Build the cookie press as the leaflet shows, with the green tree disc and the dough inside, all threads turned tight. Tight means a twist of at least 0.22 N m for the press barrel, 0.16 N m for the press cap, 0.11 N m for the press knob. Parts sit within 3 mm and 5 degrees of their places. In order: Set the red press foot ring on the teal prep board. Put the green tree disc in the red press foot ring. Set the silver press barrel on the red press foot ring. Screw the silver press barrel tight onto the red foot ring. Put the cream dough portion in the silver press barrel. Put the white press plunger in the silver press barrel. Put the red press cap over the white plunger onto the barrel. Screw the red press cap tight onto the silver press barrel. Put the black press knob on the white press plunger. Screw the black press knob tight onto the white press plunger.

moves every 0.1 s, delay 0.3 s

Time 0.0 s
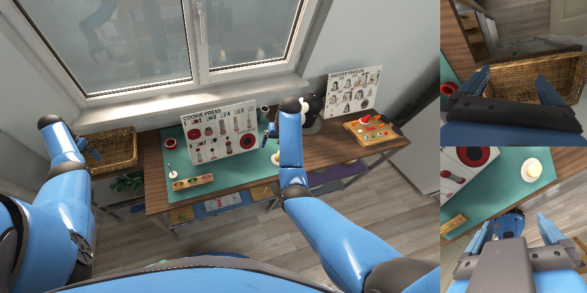C554 R563669373500600500600500492094e558635297 L345682366500600500400500508094e397613307

hold
R506499498503500500500
R515498495507500499500
R525497491511500499500
R533496487513500499500
R532496487512500499500
R524497491511500499500
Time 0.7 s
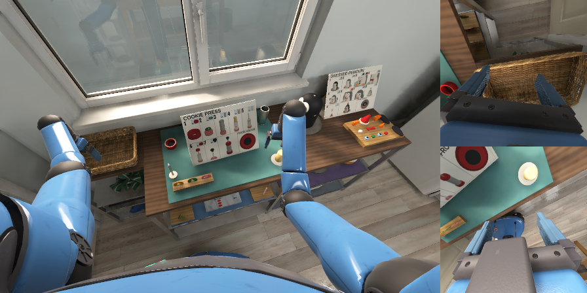C554 R569668371501599510600500492094e560639291 L345683366500600500400500508094e397613306

R514498495507500500500
hold
hold
R499500501500500499500 L500500500
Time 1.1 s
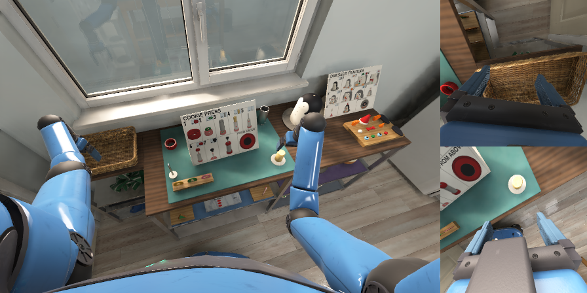C554 R579667367502597526600500492094e563644282 L344682366500600500400500508094e397613307

R500500500
hold
B501499502
B505498506
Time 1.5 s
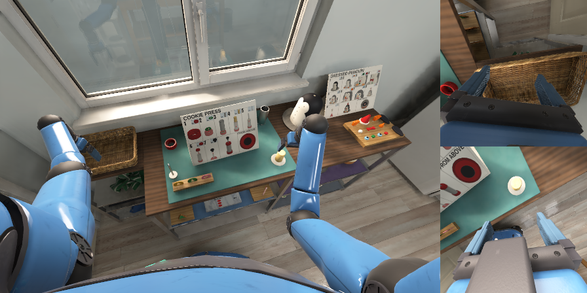C554 R580667367503597526600499492094e563644281 L345683366500600500400500508094e397614306

B511497512
B516496518
B520494523
B524492528
